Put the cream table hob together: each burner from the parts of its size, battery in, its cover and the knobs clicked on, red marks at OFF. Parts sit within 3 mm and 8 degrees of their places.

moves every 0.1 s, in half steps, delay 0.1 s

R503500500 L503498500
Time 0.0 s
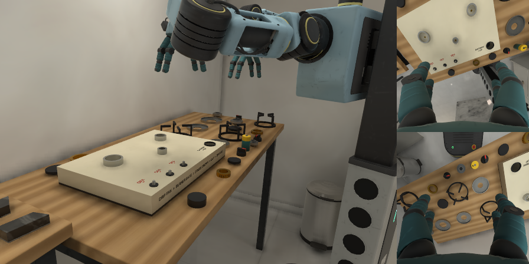C517 R546520522500600500425500434112t519434631i519566631m481566631r481434631e614475555 L488510444500600500575500566112t519566631i519434631m481434631r481566631e501489377

hold
L503502500500502500500
R504498499 L502506503502504499500
L502512506505508496500
L503516510506510495500
Re500500500 L504522515507514492500e498518504
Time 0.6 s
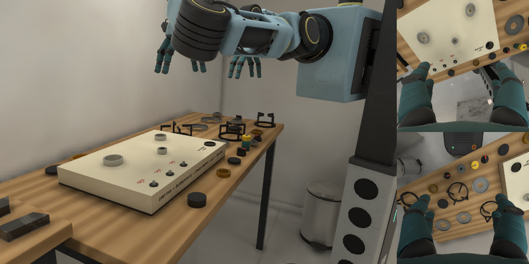C517 R546520522500600500424500434112t519434631i519566631m481566631r481434631e614475555 L488512445502600501577498563112t519566631i519434631m481434631r481566631e501490377

L503526520508518491500e495524509
L505530529511524491500e493526513
L507534535513530490500e491528517
L512538541514534492500e491528517
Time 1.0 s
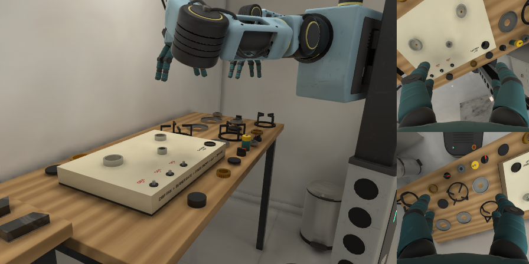C517 R546520522500600500424500434112t519434631i519566631m481566631r481434631e614475555 L488517449507600506584490554112t519566631i519434631m481434631r481566631e500495379

L516540551514538492500e487530523
L523540558515542493500e485526529
L526538566515546493500e479522542
R503500500 L529538571513550497500e477518546
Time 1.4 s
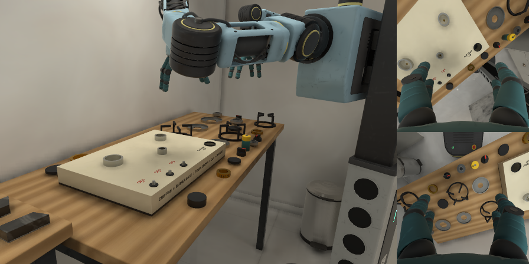C517 R546520522500600500424500434112t519434631i519566631m481566631r481434631e614475555 L490524458515598511593483531112t519566631i519434631m481434631r481566631e497499384

L534536573513552500500e477514548
L535532571512554503500e476500551
L537530567509556505500e476492554
L535528561506556508500e476482554
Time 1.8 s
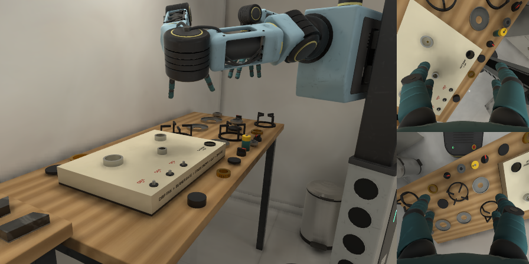C517 R546520522500600500424500434112t519434631i519566631m481566631r481434631e614475555 L495530471519597513598481499112t519566631i519434631m481434631r481566631e493500393

L530526555504554512500e479476554
L524526547501550514500e481470547
L517524538499546516500e484464545
L509522528498542517500e487458535
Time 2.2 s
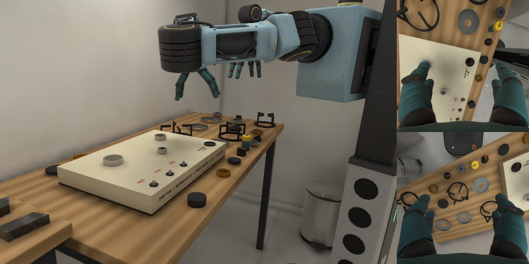C517 R546520522500600500424500434112t519434631i519566631m481566631r481434631e614475555 L500535480515598508594488468112t519566631i519434631m481434631r481566631e489495401

L503518520496538518500e490458533
Re500500500 L497516512495532516500e494458528
L493512508494528515500e496464521
L490510503495522514500e498468514
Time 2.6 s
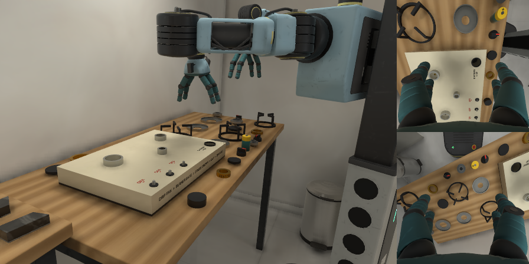C517 R546520522500600500424500434112t519434631i519566631m481566631r481434631e614475555 L500539484507600503585496448112t519566631i519434631m481434631r481566631e488488406

L491506502496516511500e499470516
L494504499496510508500e500480513
L497502500496506505500
hold
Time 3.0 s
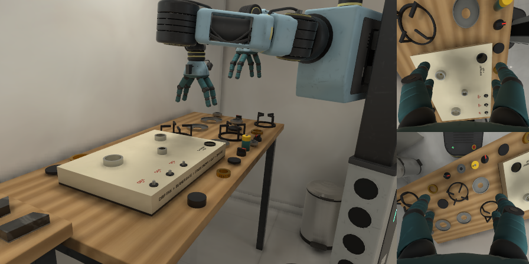C517 R546520522500600500424500434112t519434631i519566631m481566631r481434631e614475555 L498540484501600500580499440112t519566631i519434631m481434631r481566631e488485408

hold
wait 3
L504498499
L506496498
hold
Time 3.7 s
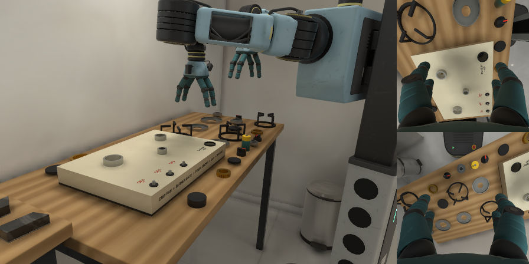C517 R546520522500600500424500434112t519434631i519566631m481566631r481434631e614475555 L498540484500600500579500439112t519566631i519434631m481434631r481566631e488484408

hold
hold
R504500502 L504500502500502500500t500499500i500501500m500501500r500499500
R513504513500504500500 L513510510500510500500t500497501i500504502m500504502r500496502
R526510530500508500500 L524522524500522500500t500490503i500515504m500515504r500485504
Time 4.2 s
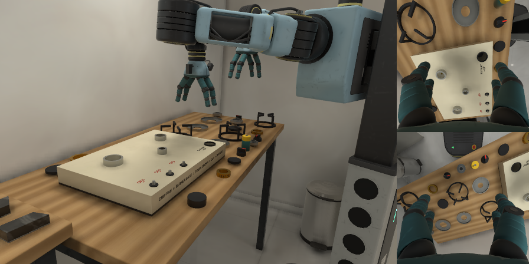C517 R546520523500600500424500435112t519434631i519566631m481566631r481434631e615475555 L498541484500600500578500438112t519565631i519435631m481435631r481565631e488485409

R544520554500512500500 L541540544501538502500t500497501i500504501m500504501r500496501
R560528577500516500500 L558554562501552502500t500491502i500514503m500514503r500486503
R570534590500520500500 L566566573501562502500t500503498i500495497m500495497r500505497e500514591
R575536596500522500500 L572570576502568499500t500497501i500506501m500506501r500495501
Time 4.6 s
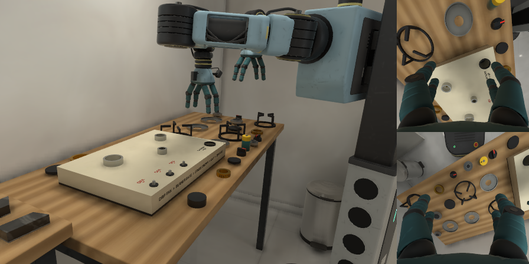C517 R555524535500600500419500442112t519434631i519566631m481566631r481434631e626479561 L506549494500600499558500419096t519557633i519446634m481446634r481554634e487487420

R575536596500522500500e596522522 L573572578502570499500t500505498i500492497m500492497r500508497
R575536596500522500500e592518515 L570574575502568499500
R575536596502524499500e587516508 L561578566503560500500
R573536598502524499500e581518503 L552580554503548500500i500497499m500497499
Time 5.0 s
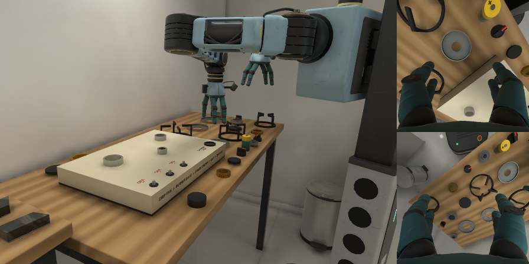C517 R567531552500600499411499454112t519434631i519566631m481566631r481434631e643482564 L518562507500600499522499402107t519562631i519439632m481439632r481561632e490491438

R573536598502524499500 L534572534503532500500
R573536598502522499500 L518558517
R573536595502522499500 L505536504
R573536595502522499500
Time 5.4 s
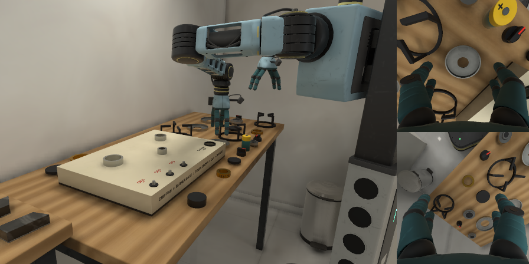C517 R580537569500600499406500466112t519434631i519566631m481566631r481434631e656486563 L522573512500600500508500400108t519562631i519438631m481438631r481562631e493496444

R573536595503522500500
R573536598503524500500
R575536596502524499500
R573536598502522499500 L502498499500502500500
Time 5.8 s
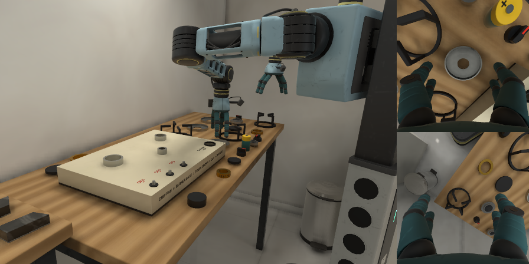C517 R593544586500600500402499480112t519434631i519566631m481566631r481434631e665489561 L522574511500600500508500400108t519562631i519438631m481438631r481562631e493496444

R572536596502522499500e519506495
R572536596503522500500e513504497
R569534593503522500500
R566532588501522502500
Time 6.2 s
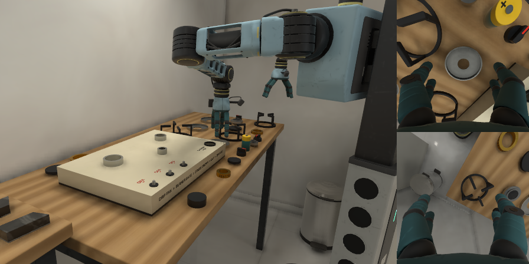C517 R605551604499600500400499493112t519434631i519566631m481566631r481434631e669490560 L522574512500600500507500400108t519562631i519438631m481438631r481562631e493497444

R554524570502518499500
R539518551502512499500
R521508527
L499500496
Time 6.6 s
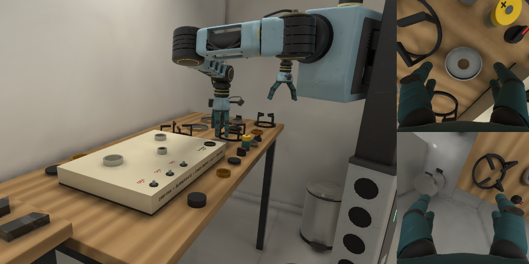C517 R613555614500600499400500501112t519434631i519566631m481566631r481434631e668491560 L522574512500600500507500400108t519562631i519438631m481438631r481562631e493497444

R501498502503502500500
R499498498
hold
R498498497500500500500
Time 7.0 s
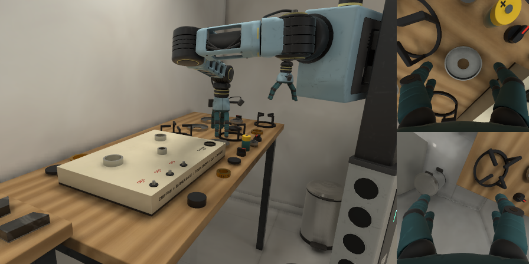C517 R614555615500600500400500502112t519434631i519566631m481566631r481434631e668491560 L522574512500600500507500400108t519562631i519438631m481438631r481562631e493497444

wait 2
R500498497
hold
R501496494 L498500497
R501496494 L496500495
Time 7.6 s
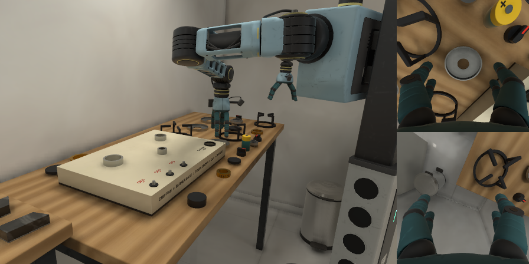C517 R613555615500600500400500502112t519434631i519566631m481566631r481434631e668491560 L522574512500600500507500400108t519562631i519438631m481438631r481562631e493497444

hold
hold
hold
hold
L500512497t500496500i500504500m500504500r500496500
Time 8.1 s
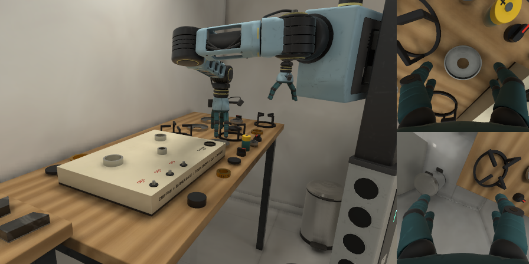C517 R614555614500600500400500502112t519434631i519566631m481566631r481434631e668491560 L522574511500600500507500400108t519562631i519438631m481438631r481562631e493497444

L500528497500498500500
L500548497i500502500m500502500r500498500
L500558497t500495501i500508502m500508502r500492502
L500556497t500500499i500500499m500500499r500499500
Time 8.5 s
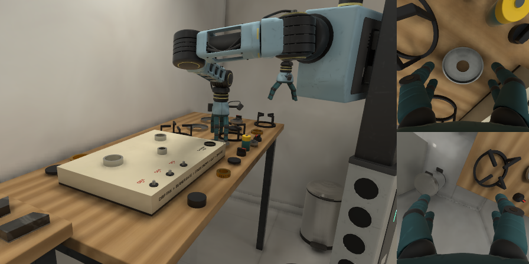C517 R614555614500600500400500502112t519434631i519566631m481566631r481434631e668491560 L522581511500600500508500400098t519557632i519443632m481443632r481557632e493500445

L500544497t500493501i500512502m500512502r500488502
L500526497t500501500i500498499m500498499r500502499
Lt500502500
Lm500494498
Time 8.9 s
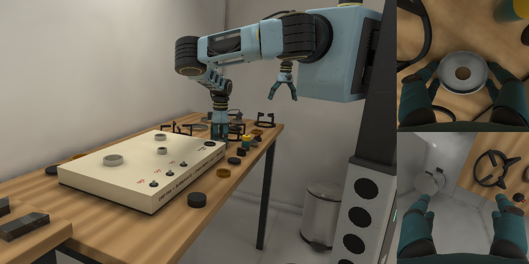C517 R613555614500600500400500502112t519434631i519566631m481566631r481434631e668491560 L522587511500600500508500400094t519556632i519446632m481445632r481555632e494503446

Lm500497499
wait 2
Lt500489500i500511500m500512500r500489500
hold
Lt500490500i500511500m500511500r500489500
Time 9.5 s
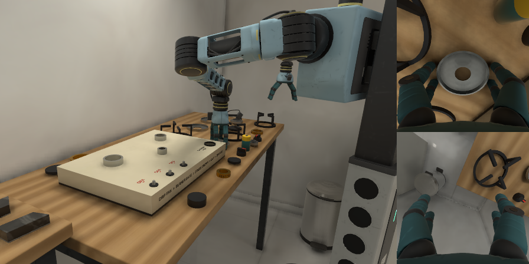C517 R614555614500600500400500502112t519434631i519566631m481566631r481434631e668491560 L522587511500600500508500400087t519552632i519448632m481448631r481552632e494503445

Lt500499500i500503501m500505501r500496501
Lt500492501i500516501m500518501r500484501
Lt500483500i500528499m500531499r500471499
Lt500481500i500530498m500532498r500469498
Lm500531498
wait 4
L499490498
L500474497
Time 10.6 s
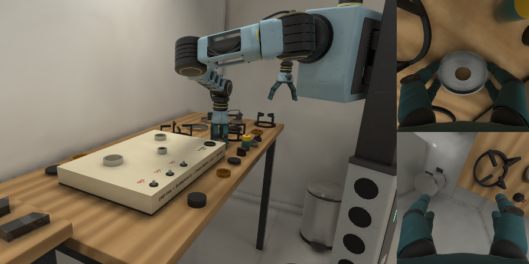C517 R614555614500600500400500502112t519434631i519566631m481566631r481434631e668491560 L522587511500600500508500400081t519549631i519452632m481450631r481549632e494503445

L500446497e493470498
L499418496
L498402491
L494404479
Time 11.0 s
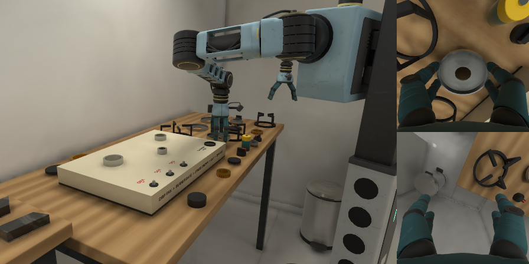C517 R614555614500600500400500502112t519434631i519566631m481566631r481434631e668491560 L522575511500600500508500400081t519549631i519452632m481451631r481549632e492497443

L488418459500502500500
L477436432500504500500
L469450408499506498500
L464458394499508498500e478474390
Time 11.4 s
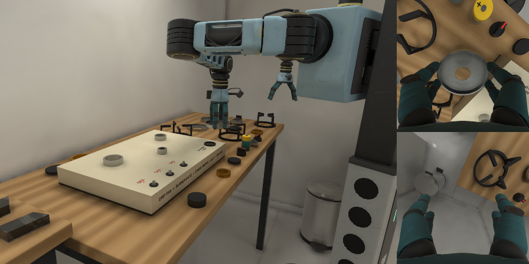C517 R614555615500600500400500502112t519434631i519566631m481566631r481434631e668491560 L519563501500600501506501400081t519549631i519452632m481451631r481549632e489492432

L463460390
L464464391498506501500
L469468405498506501500
L477476424
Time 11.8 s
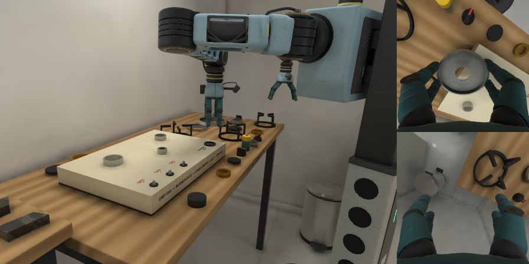C517 R613555614500600500400500502112t519434631i519566631m481566631r481434631e668491560 L512556483500600501502501400081t519549631i519452632m481451631r481549632e487489411

L485484451
L493492475
hold
hold
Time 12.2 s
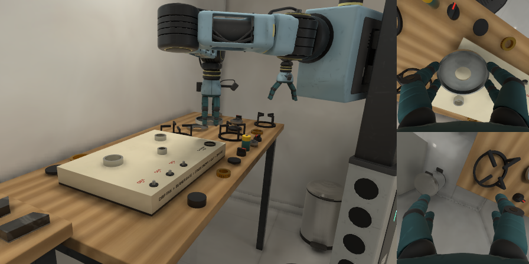C517 R613555614500600500400500502112t519434631i519566631m481566631r481434631e668491560 L510554478500600501502501400081t519549631i519452632m481451631r481549632e488488405

hold
hold
B502501504
B508503516
